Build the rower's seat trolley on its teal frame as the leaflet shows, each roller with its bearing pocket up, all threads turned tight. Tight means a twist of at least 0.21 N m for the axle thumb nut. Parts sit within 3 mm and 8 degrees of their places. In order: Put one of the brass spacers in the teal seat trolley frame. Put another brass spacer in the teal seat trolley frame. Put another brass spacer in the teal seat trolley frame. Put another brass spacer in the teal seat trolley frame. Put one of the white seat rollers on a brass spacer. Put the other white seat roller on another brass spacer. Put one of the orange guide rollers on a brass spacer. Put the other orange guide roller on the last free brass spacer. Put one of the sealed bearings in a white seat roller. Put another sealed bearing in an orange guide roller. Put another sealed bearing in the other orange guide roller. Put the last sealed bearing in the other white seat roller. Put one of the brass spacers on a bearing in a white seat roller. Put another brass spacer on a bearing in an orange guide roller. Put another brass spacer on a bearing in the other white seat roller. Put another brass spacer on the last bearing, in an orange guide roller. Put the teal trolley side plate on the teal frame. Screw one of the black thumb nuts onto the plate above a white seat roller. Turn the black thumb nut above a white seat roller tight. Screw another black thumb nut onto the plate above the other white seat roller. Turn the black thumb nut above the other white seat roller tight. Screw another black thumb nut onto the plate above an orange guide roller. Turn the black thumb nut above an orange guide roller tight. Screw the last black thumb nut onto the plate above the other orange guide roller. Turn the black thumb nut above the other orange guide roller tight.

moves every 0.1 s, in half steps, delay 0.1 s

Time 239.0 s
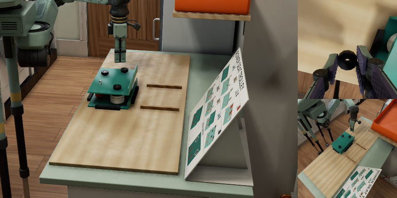C525 R469675722501600501525501403027e397627775

R475472406497450501500e556498493
R476480404499450502500e559486486
R476490404499450502500e562482481
R476498404497450501500e564484477
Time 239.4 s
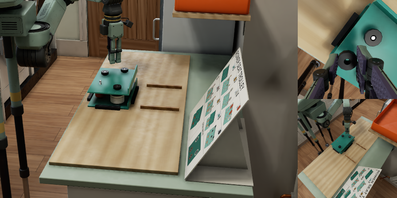C525 R464671701500600501559501420027e410624772

R474500403497450501500e577492475
R474500400497448501500e591500469
R475500401498448499500e597502458
R475502406500450500500e596500451
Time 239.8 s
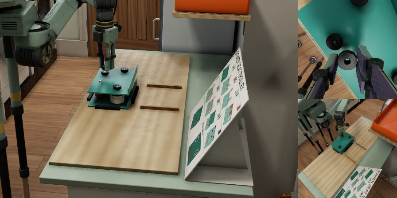C525 R458671680501600500585500448027e428622764

R478502421499458502500e575494452
R485504442497470501500e540482462
R493508467497482501500e516484479
R498508487e506494494
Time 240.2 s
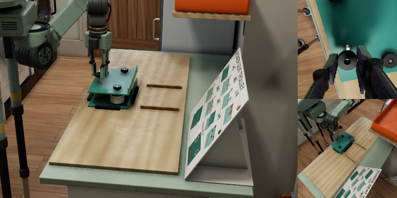C525 R455672667500600500595500469027e439619755

R501504498e502504501
R500502500
hold
hold
R505504512
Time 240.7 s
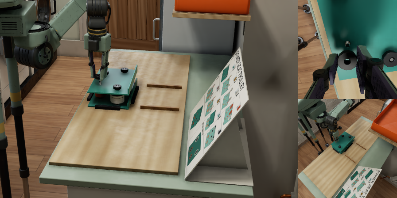C525 R455672666500600500595500469027e439619755

R508510523
R508516520
R503518511501500498500
R502516505
